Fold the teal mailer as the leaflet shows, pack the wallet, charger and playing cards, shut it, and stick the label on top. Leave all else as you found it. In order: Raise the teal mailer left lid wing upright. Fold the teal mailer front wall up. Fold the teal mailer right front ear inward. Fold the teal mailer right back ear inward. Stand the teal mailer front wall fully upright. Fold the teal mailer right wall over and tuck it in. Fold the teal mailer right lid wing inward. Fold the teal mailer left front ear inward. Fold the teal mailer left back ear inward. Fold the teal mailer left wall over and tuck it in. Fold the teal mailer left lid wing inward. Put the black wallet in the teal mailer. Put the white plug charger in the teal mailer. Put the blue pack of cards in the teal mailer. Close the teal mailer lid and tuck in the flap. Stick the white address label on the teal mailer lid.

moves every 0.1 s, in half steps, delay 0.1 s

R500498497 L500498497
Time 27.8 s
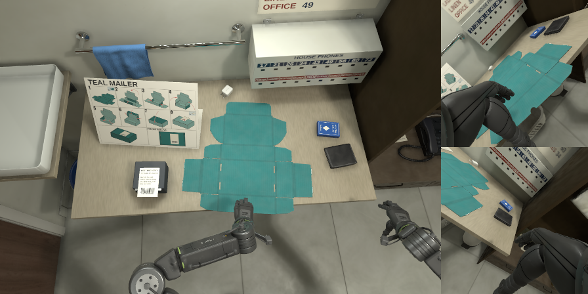C568 R631774295500600500510500599081t513490603i518589604m503590605r489590602l476588586e674737211 L518788300500600500490500401081t513510603i518411604m503410605r489410602l476412586e446735246

R498496499 L498496499
R498488499e499490502 L498488499e502490501
R498478499e499478502 L498478499e502480501
R500466497e499466502 L500466497e502466501
R500454497e499456502 L500454497e502456501
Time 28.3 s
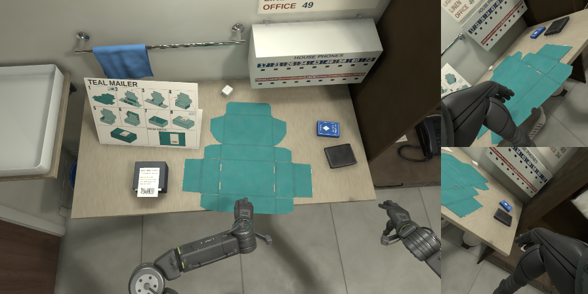C568 R631772295500600500510500599081t513490603i518589604m503590605r489590602l476588586e673735211 L518785300500600500490500401081t513510603i518411604m503410605r489410602l476412586e446733246

R500440497e499448502 L500442497e502448501
R500434497e497444503 L500434497e502444501
R498432499e497442503 L498434499e502442501
R498440499e500444503 L498440499e502444501
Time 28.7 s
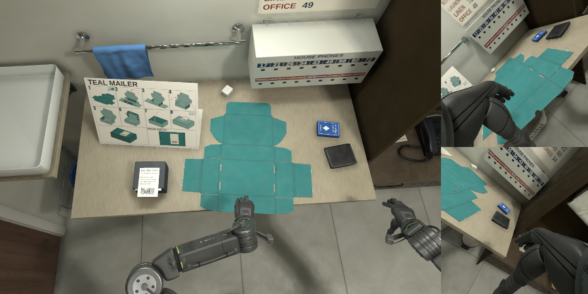C568 R631764295500600500510500599081t513490603i518589604m503590605r489590602l476588586e673727211 L518777300500600500490500401081t513510603i518411604m503410605r489410602l476412586e446725246

R498440499e499442502 L498440499e502442501
R500444497e499444502 L500444497e502444501
R500444497e499444502 L500444497e502446501
R500446497e499446502 L500446497e502448501
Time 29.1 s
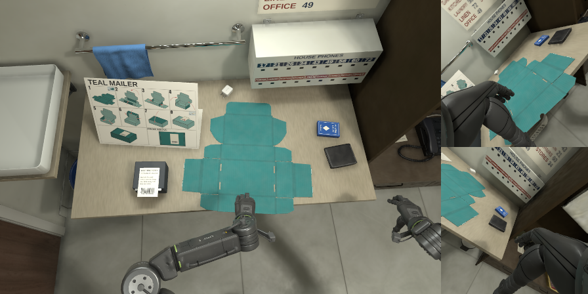C568 R631754295500600500510500599081t513490603i518589604m503590605r489590602l476588586e673718211 L518767300500600500490500401081t513510603i518411604m503410605r489410602l476412586e446716246

R500446497e500448503 L498446499e502448501
R498446499e500446503 L498446499e500446503
R498442499e500442503 L498444499e500442503
R498440499e499438502 L500440497e500440503
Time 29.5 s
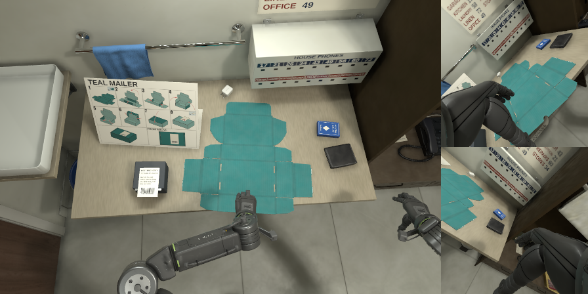C568 R631745295500600500510500599081t513490603i518589604m503590605r489590602l476588586e673710211 L518759300500600500490500401081t513510603i518411604m503410605r489410602l476412586e446708246

R500436497e499438502 L500438497e502438501
R500440497e499440502 L500438497e502440501
R500438497e499442502 L500438497e502442501
R500442497e499444502 L498442499e502444501
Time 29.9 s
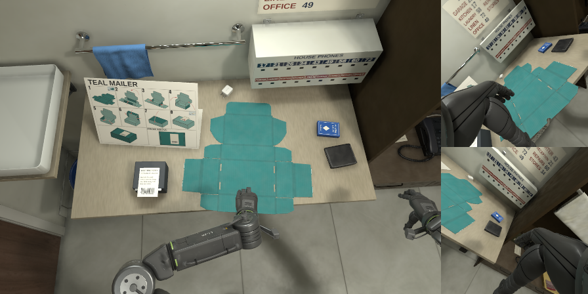C568 R631736295500600500510500599081t513490603i518589604m503590605r489590602l476588586e673700211 L518750300500600500490500401081t513510603i518411604m503410605r489410602l476412586e446699246

R500444497e499446502 L498446499e502446501
R498446499e499446502 L498446499e502448501
R498448499e500448503 L500448497e500450503
R498444499e500444503 L500444497e502446504
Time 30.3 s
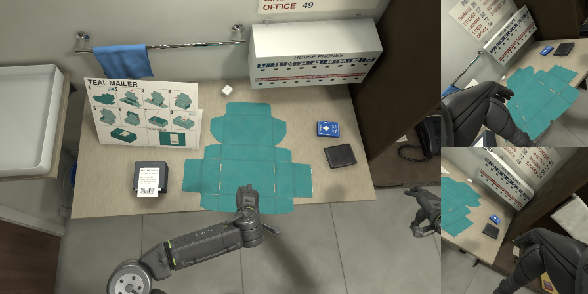C568 R631729295500600500510500599081t513490603i518589604m503590605r489590602l476588586e673692211 L518743300500600500490500401081t513510603i518411604m503410605r489410602l476412586e446691246

R500440497e500440503 L500442497e502442504
R500436497e499436502 L500436497e502436501
R500438497e499438502 L500438497e502438501
R500444497e499442502 L500444497e502442501
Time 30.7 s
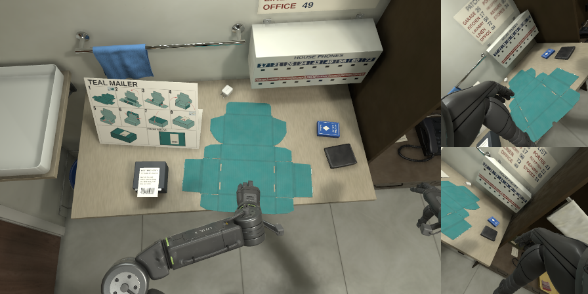C568 R631720295500600500510500599081t513490603i518589604m503590605r489590602l476588586e673683211 L518734300500600500490500401081t513510603i518411604m503410605r489410602l476412586e446681246

R500454497e500448503 L498454499e502448504
R498468499e500460503 L498468499e502460504
R498480499
hold
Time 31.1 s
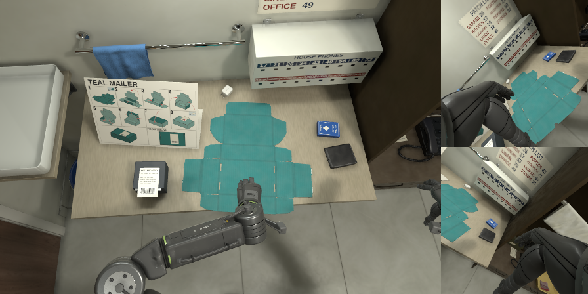C568 R631714295500600500510500599081t513490603i518589604m503590605r489590602l476588586e674676211 L518727300500600500490500401081t513510603i518411604m503410605r489410602l476412586e446674246

L500494497
hold
hold
hold
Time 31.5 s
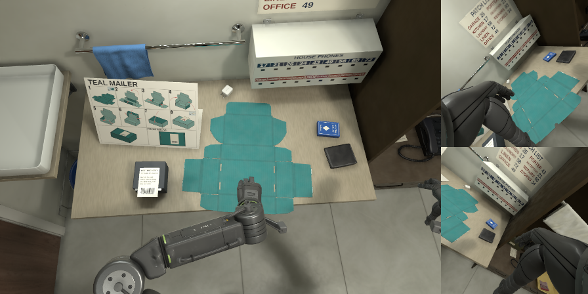C568 R631713296500600500510500599081t513490603i518589604m503590605r489590602l476588586e674676211 L518727300500600500490500401081t513510603i518411604m503410605r489410602l476412586e446674246

hold
hold
B506501503
B515502508
B527504513
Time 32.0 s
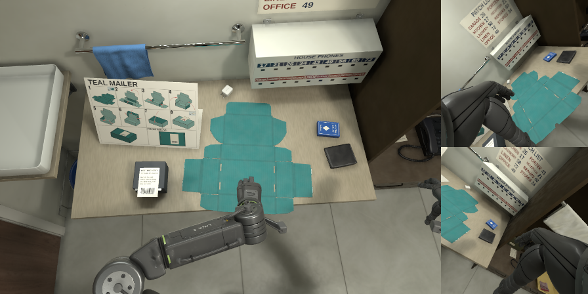C568 R630712297500600500509500600081t513490603i518589604m503590605r489590602l476588586e673676214 L517726301500600500491500400081t513510603i518411604m503410605r489410602l476412586e445674248

B537505518
B545507522
B550508526
L497500500 B553509527
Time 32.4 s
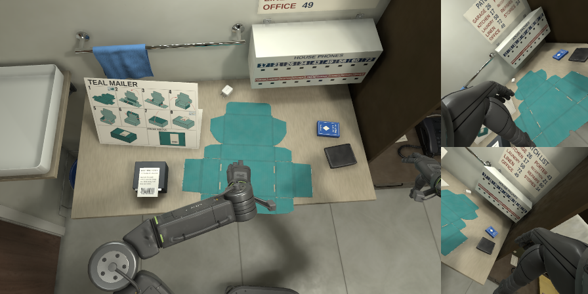C568 R620713325500600500502500600081t513490603i518589604m503590605r489590602l476588586e669676239 L507727321500600500498500400081t513510603i518411604m503410605r489410602l476412586e440674259

B554509527
B552508526
B548507524
B541506521
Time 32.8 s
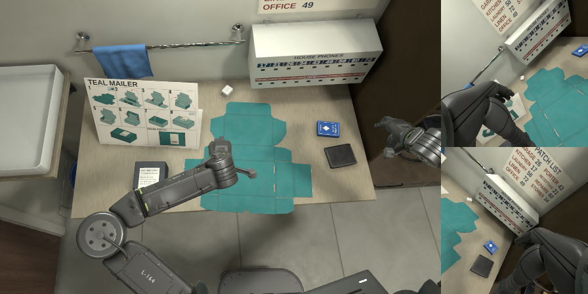C568 R608713347500600500496500600081t513490603i518589604m503590605r489590602l476588586e663676269 L496727336500600500504500400081t513510603i518411604m503410605r489410602l476412586e432674271

R501498493 B531505516
B520503510
B510501505
hold
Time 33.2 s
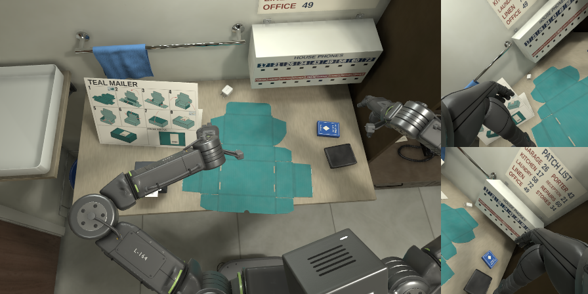C568 R602713359500600500492500600081t513490603i518589604m503590605r489590602l476588586e659676282 L489727344500600500507500400081t513510603i518411604m503410605r489410602l476412586e428674277

hold
hold
hold
hold
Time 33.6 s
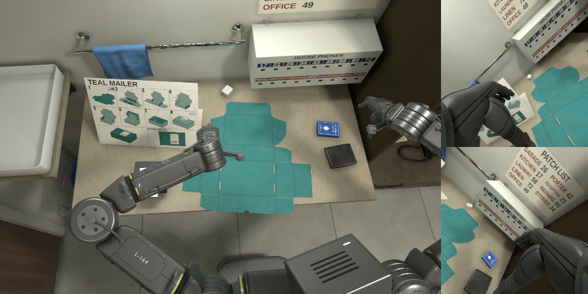C568 R603713358500600500493500600081t513490603i518589604m503590605r489590602l476588586e659676282 L490726343500600500507500400081t513510603i518411604m503410605r489410602l476412586e429674277

hold
hold
hold
hold
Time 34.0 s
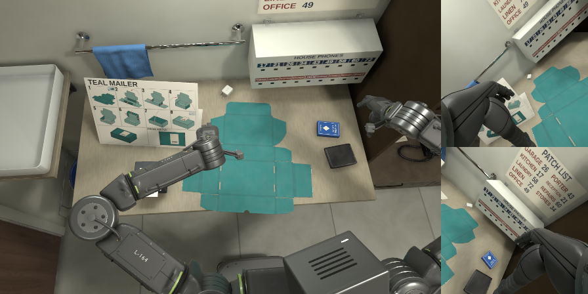C568 R602713358500600500492500600081t513490603i518589604m503590605r489590602l476588586e659676282 L490726343500600500507500400081t513510603i518411604m503410605r489410602l476412586e429674277

hold
hold
hold
Lt500502499i500497498m500499499
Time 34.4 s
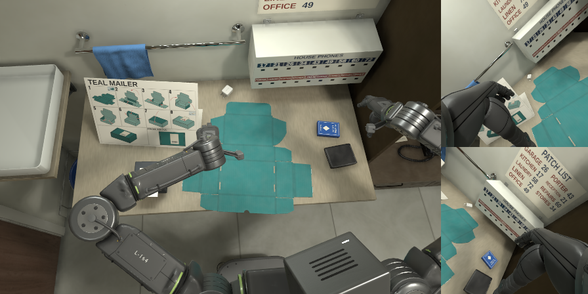C568 R602713358500600500493500600081t513490603i518589604m503590605r489590602l476588586e659676282 L490727343500600500507500400081t513510603i518411604m503410605r489410602l476412586e429674277

Lt500509496i500490495m500493497r500497498l500499499
Lt500515491i500482489m500487493r500492496l499494496
Lt498516488i500484489m500487491r500484490l499489491
Lt499511491i500491492m500487490r500484489l499487489
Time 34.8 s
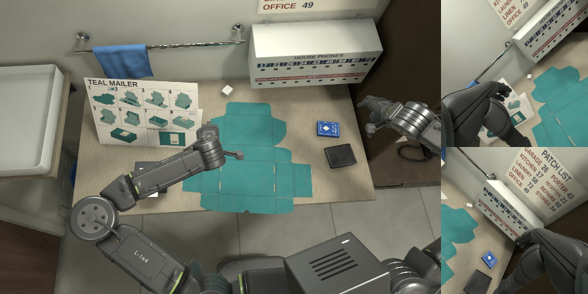C568 R602713358500600500492500600081t513490603i518589604m503590605r489590602l476588586e659676282 L490727343500600500507500400081t512525595i518395595m503399599r489401597l476407582e429674277

Lt500507494i500495495m500491493l498488488
Lt501503497m500494495r500494495
Lr500497497l499495494
hold
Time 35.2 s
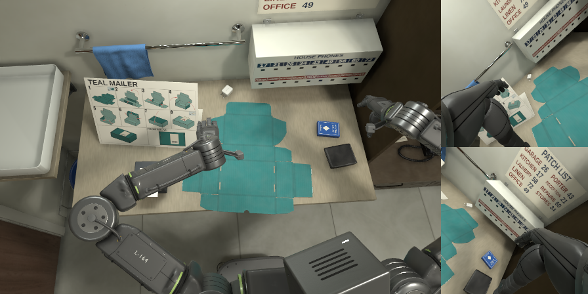C568 R602713358500600500492500600081t513490603i518589604m503590605r489590602l476588586e659676282 L490727343500600500507500400081t513531589i518390590m503390591r489390588l474395570e429674277

Rt500498499i500503498m500501499 Ll500499499
Rt500491496i500510495m500507497r500504498l500501499
Rt499485491i500517489m500513492r500509495l499506496
Rt499484489i500517488m500516489r500517489l499511491
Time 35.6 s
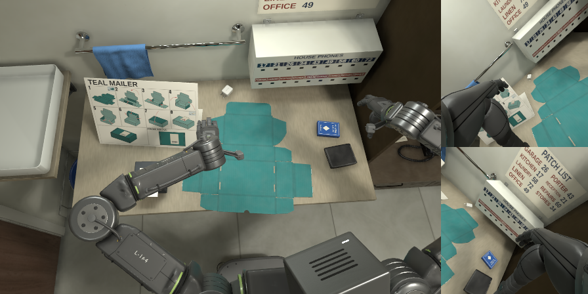C568 R602713358500600500492500600081t512481599i518599599m503597602r489594600l476589585e659676282 L490727343500600500507500400081t513531589i518390590m503389591r489389588l474394569e429674277

Rt498488490i500511490r500516488l499513488
Rm500509493l498512488
Ri500502498r500505495
Rt501499499r500502498l499505494
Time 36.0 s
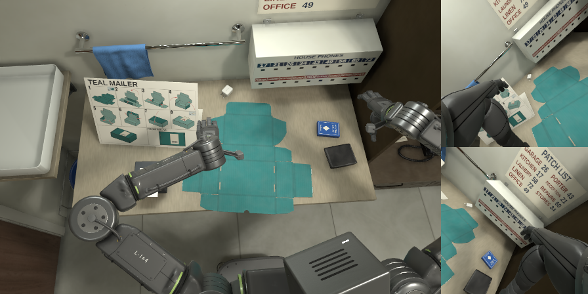C568 R602713358500600500492500600081t510469590i518610589m503610591r489610588l475603573e659676282 L490727343500600500507500400081t513531589i518390590m503389591r489389588l474394569e429674277

R498502496t502499499l500502497 L498502499
R485536490495496493500 L489530501493504505500
R467576483487490487500 L476564504484510513500
R451612477481486482500l499502497 L465594507477514518500
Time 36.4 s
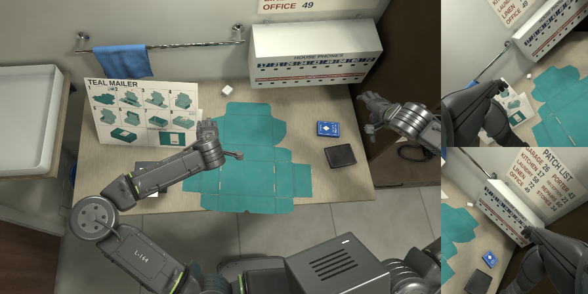C568 R601717357503600498491502600081t512469589i518610589m503611591r489611587l475603572e658676284 L489730344498600497506497400081t513531589i518390590m503389591r489389588l474394569e429675278

R442628475477484478500e459508562 L458610509473518519500
R439636473478484476500e452510567 L455616510472518521500
R439636470478482476500e441514573 L455616510472518521500
R439638467478482476500e433520577 L457616508474518522500
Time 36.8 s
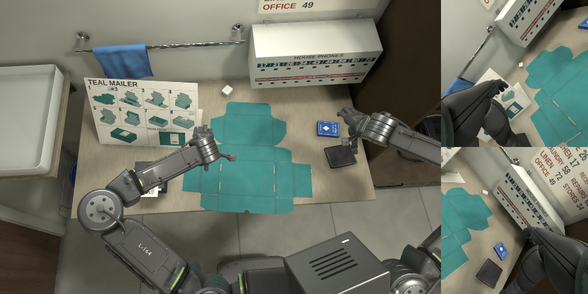C568 R591740353517597486483517597081t512469589i518610589m503611591r489611587l475604572e652678293 L481749345485597482497481402081t513531589i518390590m503389591r489389588l474394569e430680282

R440638468478482476500e426528579 L457614508474518522500
R440638468478482476500e418536580 L458616507474518522500
R441638471477484478500e408544579 L457616508472518521500
R441638471477484478500 L461618509475516521500
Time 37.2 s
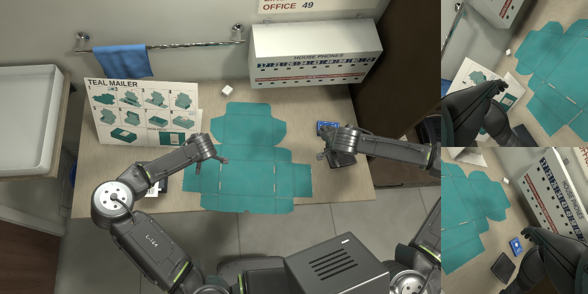C568 R583761348531592476477532592081t512469589i518610589m503611591r489611587l474604572e640682305 L474767346472591470491466407081t513531589i518390590m503389591r489389587l474394569e434686288

R444638471477484478500 L467616511479514516500
R457640482483486483500e430550546 L476618513487510513500e534572537
R476642498 L483618517
R493644512497496495500 L489620519
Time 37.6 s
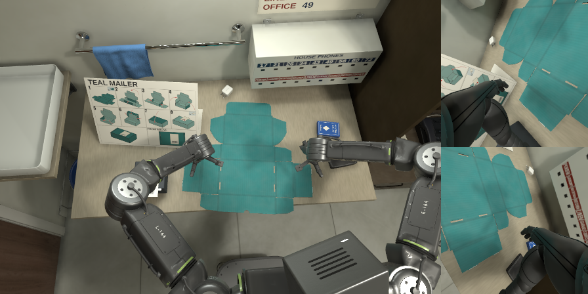C568 R577779346540587470475542587081t512469589i518610589m503611591r489611587l474604571e626692314 L470783348465586464489458410081t513531589i518390590m503389591r489389587l474394569e440696294

R503642521 L496616520
R506608518 L500588516
L501552508
R505526504
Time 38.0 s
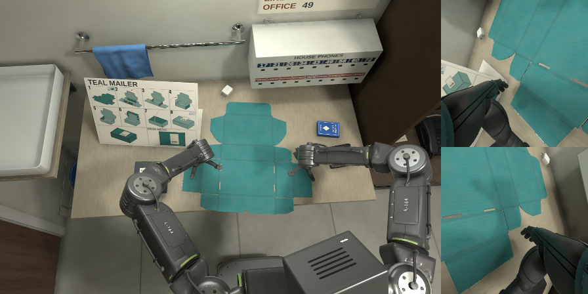C568 R577798349542586469475543587081t512469589i518610589m503611591r489611587l474604571e620703316 L469798352464586464488457410081t513531589i518390590m503389591r489389587l474394569e445706297

hold
hold
L501500498500500500500
hold
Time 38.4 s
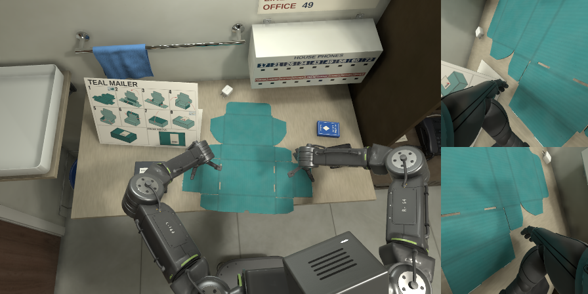C568 R577799349541586470475542587081t512469589i518610589m503611591r489611587l474605571e620704316 L469799351464586464488458410081t513531589i518390590m503389591r489389587l474394569e445706297

hold
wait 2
L501496496
R501496496
L501496496
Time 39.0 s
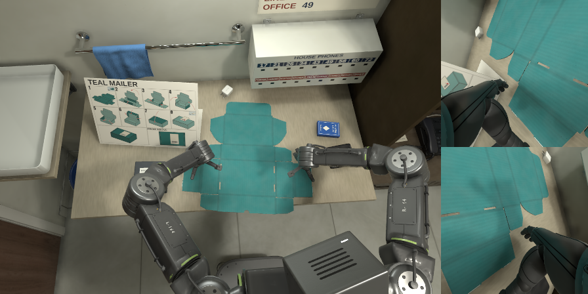C568 R577799349541586470475542587081t512469589i518610589m503611591r489611587l474605570e620704316 L469799351464586464488458410081t513531589i518390590m503389591r489389587l474394569e445706298

hold
hold
hold
R503516500 L503514500
R506532500e500536494 L504530501
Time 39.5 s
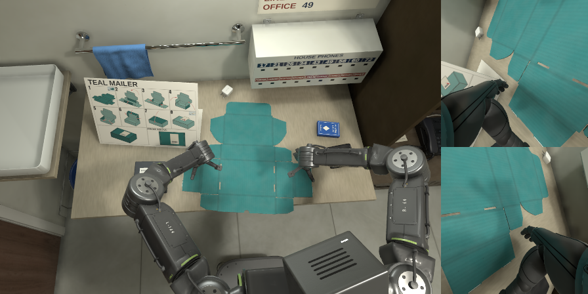C568 R577799349541586470475542587081t512469589i518610589m503611591r489611587l474605570e620704316 L469799351464586464488458410081t513531589i518390590m503389591r489389587l474394569e445706298

R506546500e499550492 L507544504500502500500
R507548501 L507548504
R506536500 L505536504
hold
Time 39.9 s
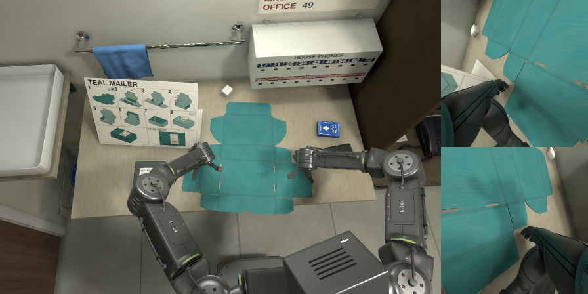C568 R578806349541586470475543587081t512469589i518610589m503611591r489611587l474605570e620711315 L470806352464586464488457410081t513531589i518390590m503389591r489389587l474394569e448711299

R503508497502502501500
hold
hold
R501500498500500500500
